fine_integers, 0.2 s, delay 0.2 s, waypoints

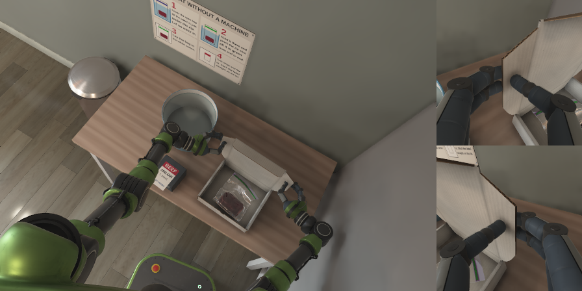R 630 -291 219, 87 36 -34, 38 -93 0, 3, tips 0 -13 143, 12 5 146, -12 10 146. L 702 29 219, 63 -70 -34, -74 -67 0, 4, tips 0 10 143, 12 -8 146, -12 -14 145. Base. Camera 129 -21 1481, 40 4 -92, 35 -93 11
63042,-29111,21922,-23639,-4679,-16512,317,0,-1285,14334,1152,477,14555,-1151,1007,14550,70222,2933,21946,20580,-9107,14409,360,0,979,14288,1151,-803,14583,-1151,-1381,14543,0,0,0

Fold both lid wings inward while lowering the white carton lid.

58457,-25509,21922,-25135,-1445,-17707,0,0,-310,13985,1152,-623,14053,-1152,28,14196,65194,2085,21946,22446,-6420,15887,0,0,15,13967,1151,367,14071,-1151,-359,14098,3,53,1
